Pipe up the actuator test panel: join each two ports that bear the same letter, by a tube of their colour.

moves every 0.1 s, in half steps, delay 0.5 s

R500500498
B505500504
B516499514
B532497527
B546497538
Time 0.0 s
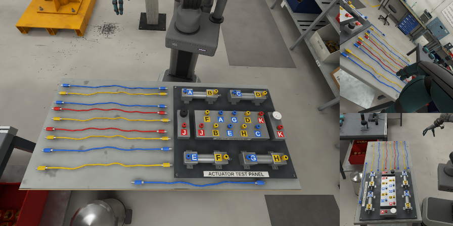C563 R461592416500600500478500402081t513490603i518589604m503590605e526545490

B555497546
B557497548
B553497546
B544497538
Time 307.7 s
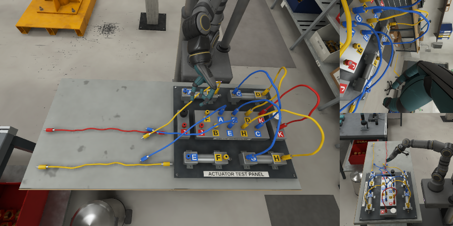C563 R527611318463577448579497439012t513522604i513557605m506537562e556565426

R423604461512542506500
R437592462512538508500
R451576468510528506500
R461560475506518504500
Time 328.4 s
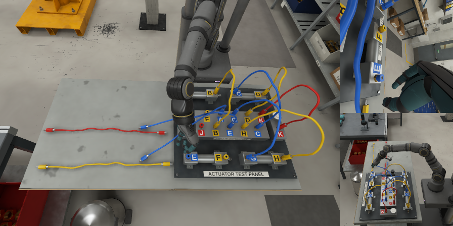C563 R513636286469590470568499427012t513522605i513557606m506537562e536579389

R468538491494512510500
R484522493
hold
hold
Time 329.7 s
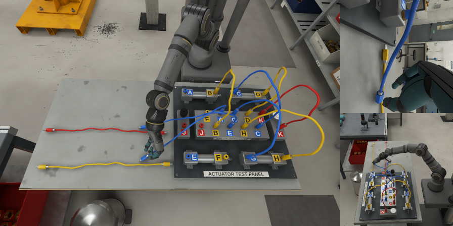C563 R489653284451582470551499414012t513522605i513557606m506537562e527587385

hold
Rt500504500i500497500
Rt500506500i500494500
Rt500506500i500494500
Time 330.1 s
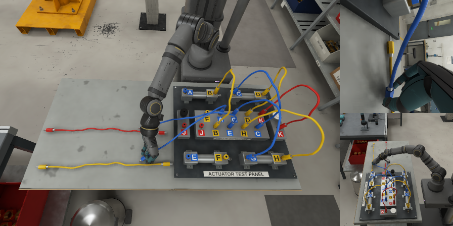C563 R485659281454584471549496413012t513522605i513557606m506537562e524591382

Rt500506500i501494500
Rt500505500i501494500
Rt501510496i502489496
Rt502520492i503480491m500500497
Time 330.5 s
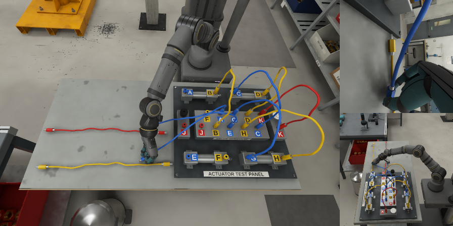C563 R485659281454584471549496413008t513525605i513554606m506537562e524591382

Rt503528486i505473485
Rt503527487i503474486e506498498
R500492500t505527487i502473486m500500497
R500480500t508527487
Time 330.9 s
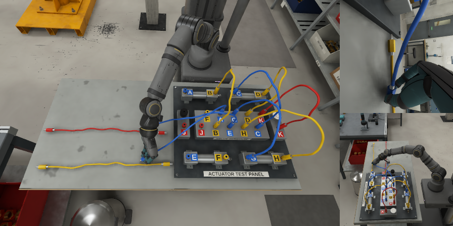C563 R485659281454584471549496413003t513528605i513550606m506537562e524591382

R500454500m500500497
R500430500
R502424500i505473486m500500498
R500436500
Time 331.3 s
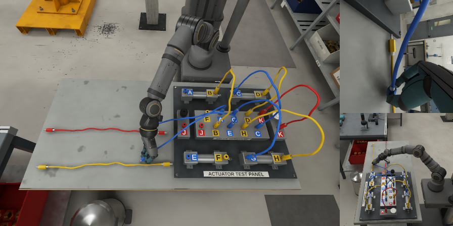C563 R485659281454584471549496413001t510529604i514549605m506537559e525591382

R500462500m500500498
R498480500
hold
R500498500t503527487m500501499
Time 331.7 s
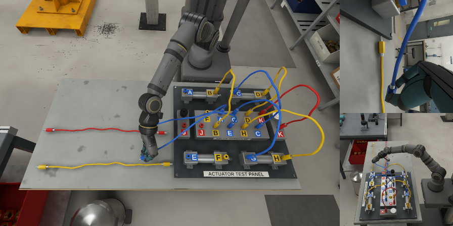C563 R485649281454584471549496413001t514529604i513550606m506537556e527588383

hold
B499500500
B491502500
B476505500
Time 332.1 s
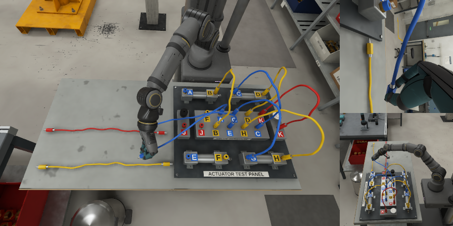C563 R485644281454584471549496413001t514530604i514550606m506537554e529587383

B461508500
R502494508498500500500 B451509500
B449510499
R500500500 B453509499
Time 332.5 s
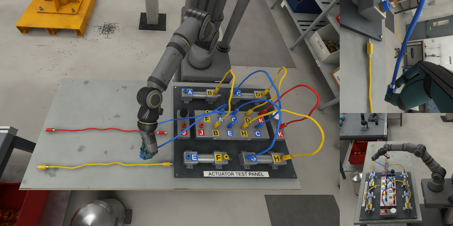C563 R485645282454584471549496413002t514530604i514550606m506538553e529587385

B464507500
B480504500
hold
hold
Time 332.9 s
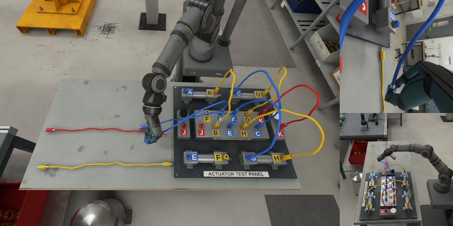C563 R489644301454584470549496413002t514530604i514550606m506538553e533587403

hold
hold
hold
hold
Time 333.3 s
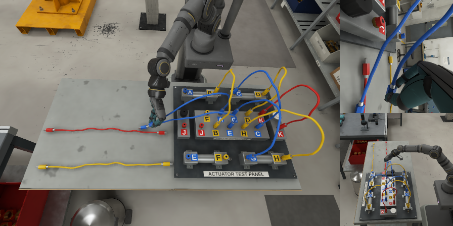C563 R492644311454584470548495413002t514530604i514550606m506538553e535587413

hold
R506494510502506490500
R515490521503514480500
R527482539505522468500
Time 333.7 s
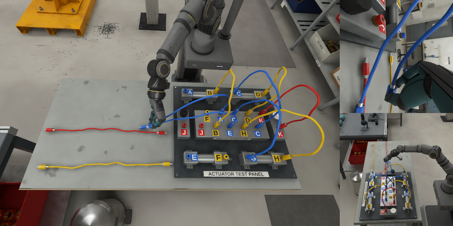C563 R491644311454584470548496413002t514530604i514550606m506538553e535587413

R538474555507528460500
R549468568506532452500
R553464576504534450500
R557464578504534448500
R559464578504532448500
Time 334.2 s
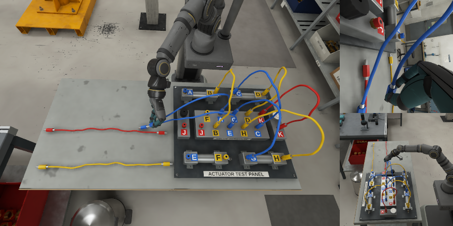C563 R493643313459587474544493410002t514530604i514550606m506538553e536584415

R559466578504532448500
R557468578502534448500
R555472574500536448500
R553478570500536448500
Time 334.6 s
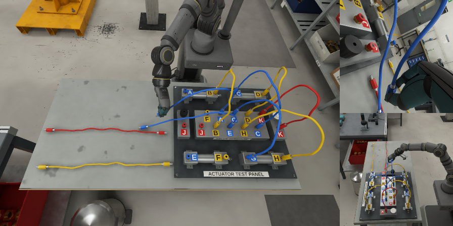C563 R502638325481597482523486404002t514530604i514550606m506538553e542575425

R548486566498538448500
R542494561498538450500
R536506549496536454500
R527516537497532460500
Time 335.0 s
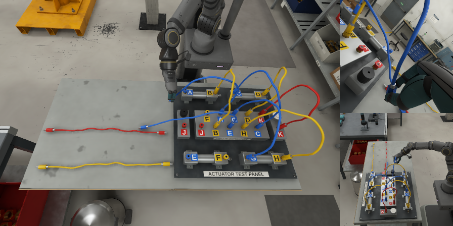C563 R513633339509598484497484401002t514530604i514550606m506538553e549568437

R517534523495524472500t503526488i506472485
R509542514497516482500
R502536506
R500518500500502496500
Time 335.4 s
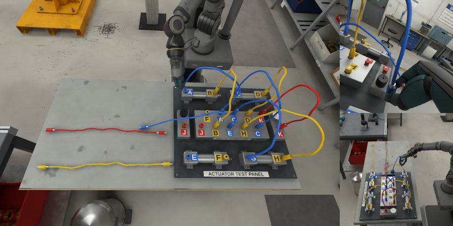C563 R523630351535591477470488405002t514530604i514550606m506538553e555566448

hold
hold
hold
hold
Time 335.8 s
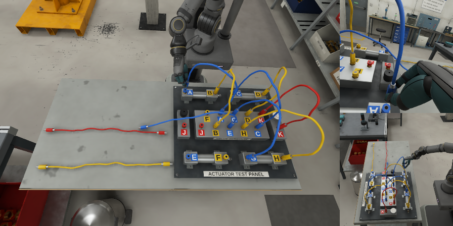C563 R526635355545584469455492411002t514529604i513549606m506538553e556565449

R498506500
R498510500
R498512500
R498508500
R500506500
R500506500
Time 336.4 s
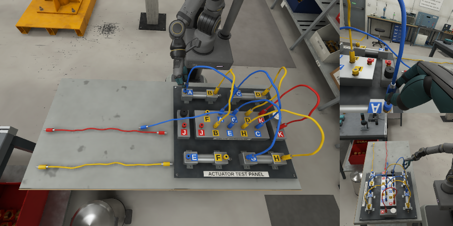C563 R526637355546583469455492411002t514529604i513549606m506538553e556565449

R500508500
R500510500
hold
hold
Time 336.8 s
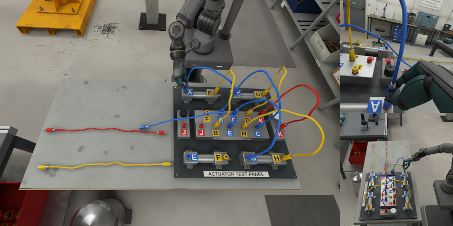C563 R526638355546583469455492411002t514529604i513549606m506538553e555565448

hold
R500508498
R500514498
R502518500t501526488i506472485
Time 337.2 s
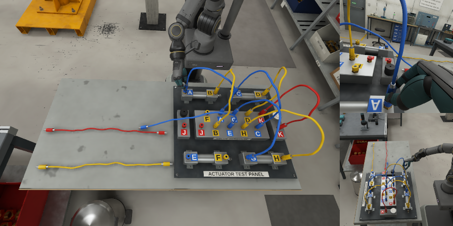C563 R526640355546583469455492411002t514529604i513549606m506538553e555566448

R502520500
hold
hold
hold
